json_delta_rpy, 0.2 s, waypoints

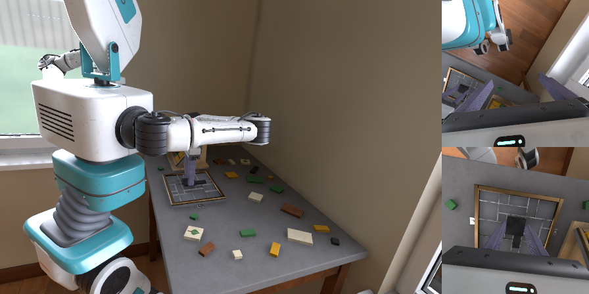R 363 -110 49, 0 0 -100, 59 81 0, 51. L 260 240 272, 0 0 -100, 0 100 0, 128. Base. Camera -354 -678 548, 81 48 -35, 54 -84 9

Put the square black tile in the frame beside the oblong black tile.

{"right": {"position": {"x": -0.5, "y": -1.0, "z": -14.0}, "rotation": {"roll": 0.1, "pitch": -0.1, "yaw": -0.5}, "grip": 0.33}, "left": {"position": {"x": 0.1, "y": -0.2, "z": 0.3}}}
